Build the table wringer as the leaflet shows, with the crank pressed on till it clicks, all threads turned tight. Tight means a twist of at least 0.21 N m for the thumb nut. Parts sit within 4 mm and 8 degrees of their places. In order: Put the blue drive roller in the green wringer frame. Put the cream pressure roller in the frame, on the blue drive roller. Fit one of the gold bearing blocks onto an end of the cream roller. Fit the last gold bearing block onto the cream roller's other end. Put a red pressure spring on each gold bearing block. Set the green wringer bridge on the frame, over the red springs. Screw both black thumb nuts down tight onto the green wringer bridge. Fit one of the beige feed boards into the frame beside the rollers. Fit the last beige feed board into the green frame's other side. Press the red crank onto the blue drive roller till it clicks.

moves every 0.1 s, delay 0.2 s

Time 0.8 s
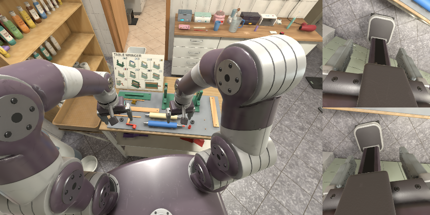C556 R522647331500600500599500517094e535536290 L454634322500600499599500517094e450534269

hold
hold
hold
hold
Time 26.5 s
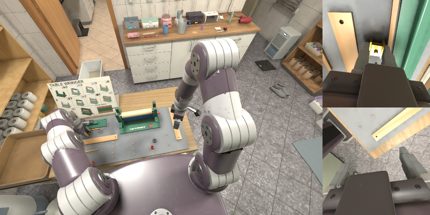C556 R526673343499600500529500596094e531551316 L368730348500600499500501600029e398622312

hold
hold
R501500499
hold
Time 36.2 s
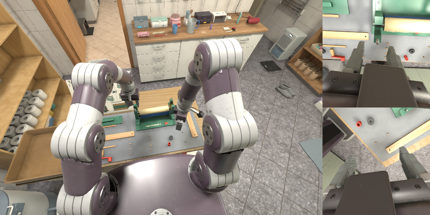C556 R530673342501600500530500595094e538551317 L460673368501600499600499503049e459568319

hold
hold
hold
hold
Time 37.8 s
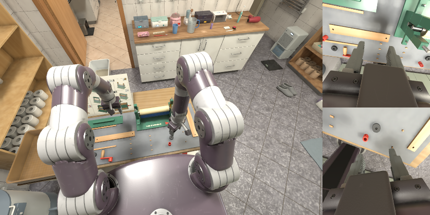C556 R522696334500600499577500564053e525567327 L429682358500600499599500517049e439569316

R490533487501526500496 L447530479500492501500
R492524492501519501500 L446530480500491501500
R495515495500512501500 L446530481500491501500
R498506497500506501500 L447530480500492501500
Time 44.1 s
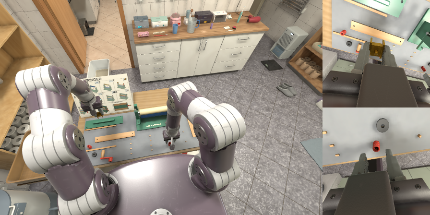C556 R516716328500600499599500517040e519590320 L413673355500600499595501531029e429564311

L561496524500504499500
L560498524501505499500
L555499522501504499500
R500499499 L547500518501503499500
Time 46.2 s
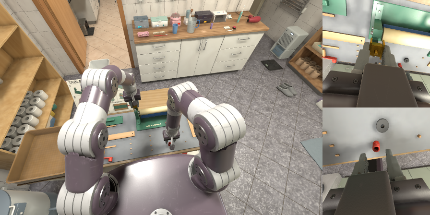C556 R516716328500600499599500517040e519590320 L459681373500600499599500517029e454577322

L500517498
L500523499
L500527498
L500522498
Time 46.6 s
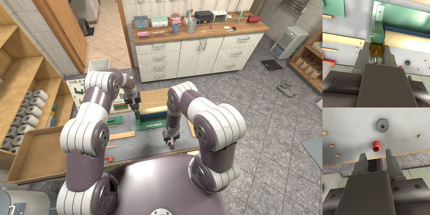C556 R516716328500600499599500517040e519590320 L459688373500600499599500517029e454581324

L500515498
L501507498
hold
hold
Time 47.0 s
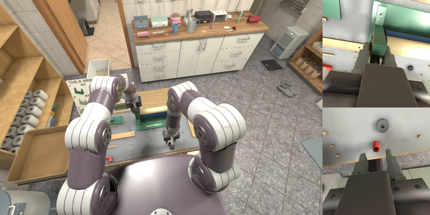C556 R516716328500600499599500517040e519590319 L459697373500600499599500517029e455588326

hold
L500499498500500500510
L500499498500500500509
hold
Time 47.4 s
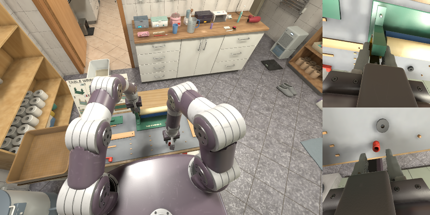C556 R516716328500600499599500517040e519590319 L459697373500600499599500517030e455589326

hold
L500494499
L500485499
L500472499
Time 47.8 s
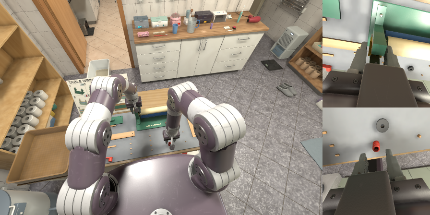C556 R516716328500600499599500517040e519590320 L459697373500600499599500517038e455589327

L500459499
L500458499
L499466499500499500500
L498475498499498500500
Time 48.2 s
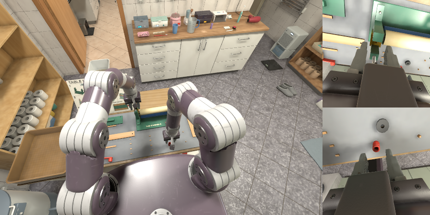C556 R516716328500600499599500517040e519590320 L459684373500600500599500517038e455580323

L495483497499497500500
L487489492500495500500
L474494483500493500500
L462498475500491500500
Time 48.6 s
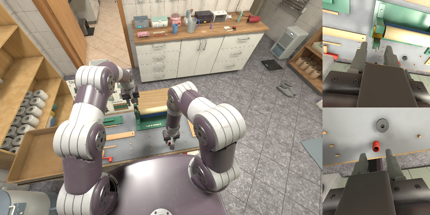C556 R516716328500600499599500517040e519590320 L457674372500600499598500520038e453572320

L452499469500490500500
L447500465499489500500
L446501465499488501500
L447505466499487501500
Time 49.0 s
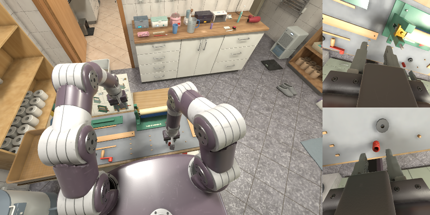C556 R516716328500600499599500517040e519590320 L439673361501600500594499534038e445566315

L448511466499487501500
L449518467500487501500
L451525467500487501500
L454532469499487501500
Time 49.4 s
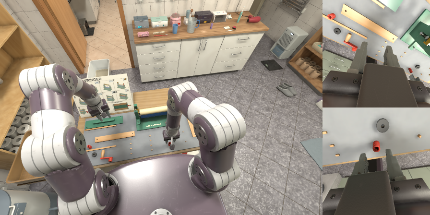C556 R516716328500600499599500517040e519590320 L416677347501600499586499552038e431563309

L458538471499488501500
L461543473500488501503
L463545475500488501500
L466545477500488501500
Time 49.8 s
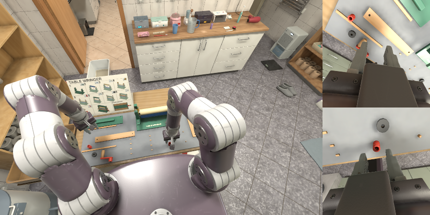C556 R516716328500600499599500517040e520590320 L397692334502600499574499567039e416572308

L470542478500489502500
L475534482500492502500
L483524487500494501500
L491513492
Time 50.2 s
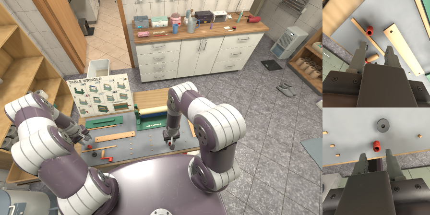C556 R516716328500600499599500517040e520590320 L383711325501600499562500579041e402588306

L497505496500499501500
hold
hold
hold
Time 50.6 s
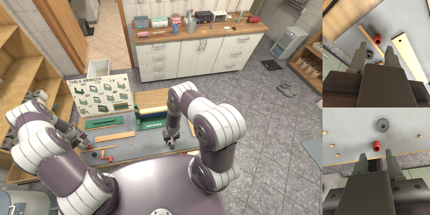C556 R516716328500600499599500517040e520590320 L379716323501600499558500581041e397595304

R501506499 L502505500
R501513498 L503511501
R502519498 L504518501501499501500
R502522498 L504521501
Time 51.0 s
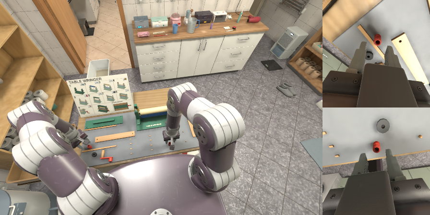C556 R516719328500600499599500517040e520591320 L379718323501600499558500581041e397596305

R501518498 L503517500
R501510499 L501510499
R501504499 L501504498
L501500499
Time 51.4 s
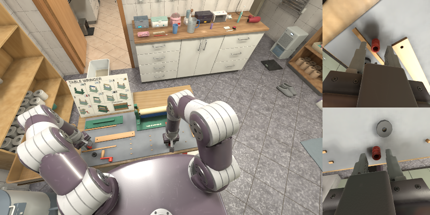C556 R516727328500600499599500517040e520600319 L380726323500600499558500582041e397603306

hold
R501500500500500500460 L501498500500500500460
hold
hold
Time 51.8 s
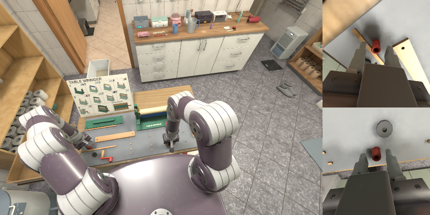C556 R516728328500600499599500517040e520601319 L380727323500600500557500582041e397605306

R501499499
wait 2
R501491499 L501490499
R502482501 L503480500500501501500
R503474510 L511469505500504500500
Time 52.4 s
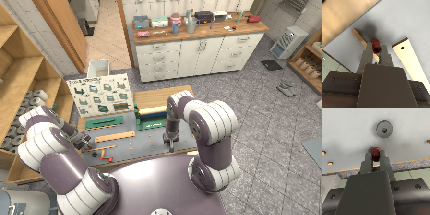C556 R516728328500600499599500517018e520601320 L380727323500600500558500582018e397605306

R505468519 L519461511500507500500
R506462529500500500500 L526455516499509500500
R507458535 L530451519499510499500
R508456536 L531449519499511499500
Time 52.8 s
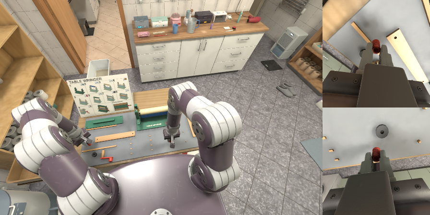C556 R517717333500600499599500517018e521591324 L384715326499600500562500578018e402593307

R508456536 L531449518500511499500
R508455536 L533450519500511499500
R507455537 L535453520500511499500
R506457541 L538457523499512499500
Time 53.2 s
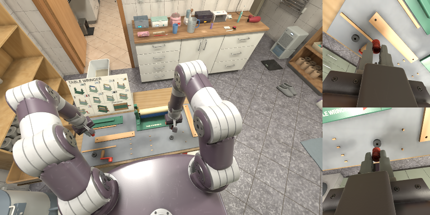C556 R520698348500600499599500517018e525574328 L396693334499600500574501567018e414574307

R504460543500500500500e507485506 L542462526499512499500e517488500
R501468546 L546470529500512499500
R499477547 L550477531500512499500
R498486539 L552486532500512499500
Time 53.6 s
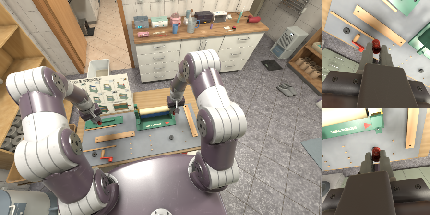C556 R522680366500600499599500517018e529565328 L412675344499600499585501553018e428563306

R498492529 L553492532500511499500
R499501516 L553496531500511499500
R499508506 L553498530501511499500
R500507500 L549500528501510499500
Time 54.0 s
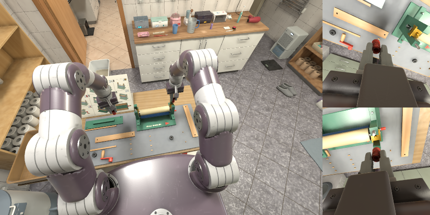C556 R521673383500600499599500517018e530569333 L434669357499600498593502538018e441562310

R500502499 L543501525500509499500
L530504517500507499500
L518508510501505499500
L508512504501504499500
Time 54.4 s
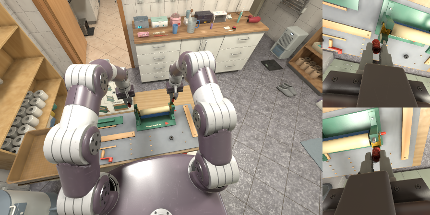C556 R521676385500600500599500517018e529571334 L454669370499600498597501523018e452569317

L502515500
L500517499500501500500
L500517499500501500500
L500510498
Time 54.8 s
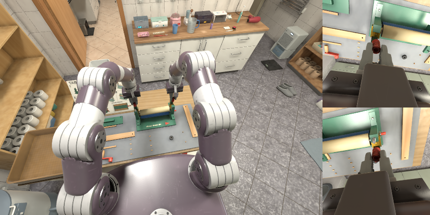C556 R521676385500600500599500517018e529571335 L459674373500600499598500517018e455574320

L500503498
hold
hold
hold
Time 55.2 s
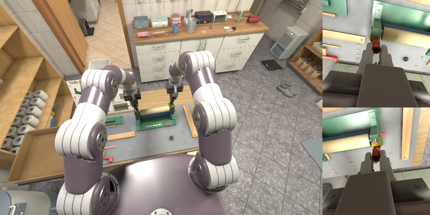C556 R521676385500600500599500517018e529571334 L460679373500600499599500517018e455577321

L499499499
R499499498 L498499499
L498499499
hold
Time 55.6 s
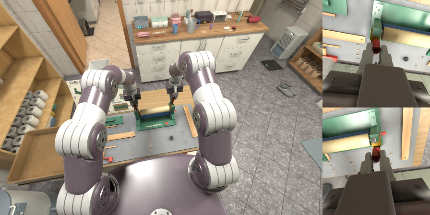C556 R521676385500600500599500517018e529571335 L459679373500600499599500517018e455577321

hold
hold
R500503499 L499504498
R500508499 L499510498501500500500
R499510498500501500500 L499514499
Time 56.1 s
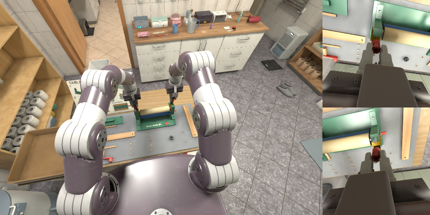C556 R521676385500600500599500517018e529571334 L459679373500600499599500517018e454577321

R499512498 L500514499
R500515498 L500512498
R500517498 L500509498
R500515498
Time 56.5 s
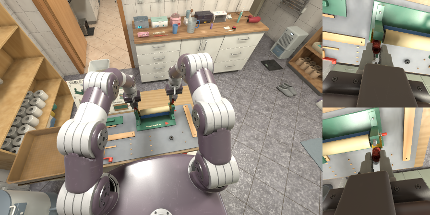C556 R521681385500600499599500516018e529574336 L459685373500600499599500517018e454581322

R500511498
R500505499 L500499499
hold
hold
